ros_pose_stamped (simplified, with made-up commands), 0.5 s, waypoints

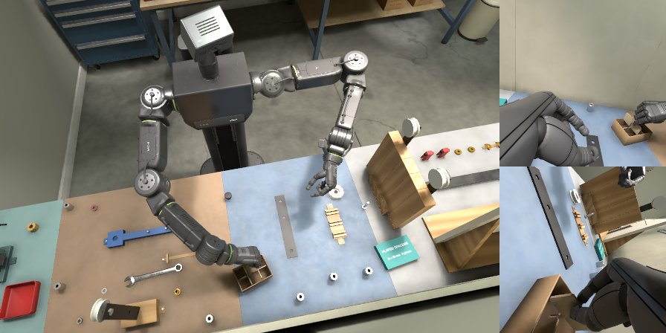R 654 42 75, 41 21 -89, -21 97 13, 0, tips 13 33 104, 15 44 105, 5 38 54, -8 36 48, -18 34 44. L 472 273 193, 21 -79 -57, -97 -26 0, 8, tips 13 -25 105, 13 -54 105, 5 -37 62, -8 -34 55, -18 -33 50. Base. Camera 827 41 1098, -48 4 -88, 17 98 -5
right_pose: {position: {x: 0.6536, y: 0.0421, z: 0.0754}, orientation: {x: -0.089, y: 0.968, z: 0.088, w: 0.218}}
right_gripper: {position: 0.0000}
right_thumb: {thumb_x: 0.0131, thumb_y: 0.0329, thumb_z: 0.1041}
right_index: {index_x: 0.0147, index_y: 0.0440, index_z: 0.1055}
right_middle: {middle_x: 0.0052, middle_y: 0.0376, middle_z: 0.0543}
right_ring: {ring_x: -0.0082, ring_y: 0.0356, ring_z: 0.0479}
right_little: {little_x: -0.0180, little_y: 0.0344, little_z: 0.0436}
left_pose: {position: {x: 0.4724, y: 0.2732, z: 0.1927}, orientation: {x: 0.703, y: -0.540, z: 0.366, w: 0.282}}
left_gripper: {position: 0.0075}
left_thumb: {thumb_x: 0.0125, thumb_y: -0.0252, thumb_z: 0.1047}
left_index: {index_x: 0.0128, index_y: -0.0540, index_z: 0.1054}
left_middle: {middle_x: 0.0055, middle_y: -0.0366, middle_z: 0.0623}
left_ring: {ring_x: -0.0081, ring_y: -0.0339, ring_z: 0.0553}
left_little: {little_x: -0.0181, little_y: -0.0329, little_z: 0.0496}
base: {forward: 0.0000, left: 0.0000, turn_left: 0.000}

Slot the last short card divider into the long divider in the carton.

right_pose: {position: {x: 0.6530, y: 0.0423, z: 0.0460}, orientation: {x: -0.089, y: 0.968, z: 0.088, w: 0.218}}
right_thumb: {thumb_x: 0.0161, thumb_y: 0.0399, thumb_z: 0.1021}
right_index: {index_x: 0.0156, index_y: 0.0363, index_z: 0.1025}
right_middle: {middle_x: 0.0052, middle_y: 0.0377, middle_z: 0.0543}
right_ring: {ring_x: -0.0082, ring_y: 0.0357, ring_z: 0.0476}
right_little: {little_x: -0.0178, little_y: 0.0345, little_z: 0.0436}
left_gripper: {position: 0.0076}
left_thumb: {thumb_x: 0.0126, thumb_y: -0.0247, thumb_z: 0.1047}
left_index: {index_x: 0.0127, index_y: -0.0539, index_z: 0.1054}
left_middle: {middle_x: 0.0054, middle_y: -0.0366, middle_z: 0.0624}
left_ring: {ring_x: -0.0081, ring_y: -0.0339, ring_z: 0.0547}
left_little: {little_x: -0.0179, little_y: -0.0325, little_z: 0.0492}
